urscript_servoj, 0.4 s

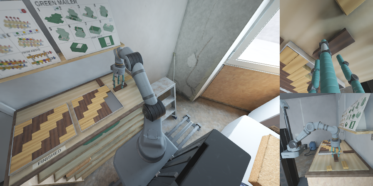R joints 45 -37 44 66 -11 85 -38, 625 -111 49, 1 22 -98, 0 -98 -22, 63. Torso joints 677. Base. Camera 1 120 658, 52 -41 -75, -62 -79 0
servoj([0.7832, -0.6379, 0.7741, 1.1496, -0.1976, 1.4873, -0.6549])
rq_move(129)
set_torso([0.677])
set_base([0.000, 0.000, 0.0000])

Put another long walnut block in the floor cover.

servoj([0.7930, -0.6491, 0.7882, 1.1688, -0.1787, 1.4445, -0.6462])
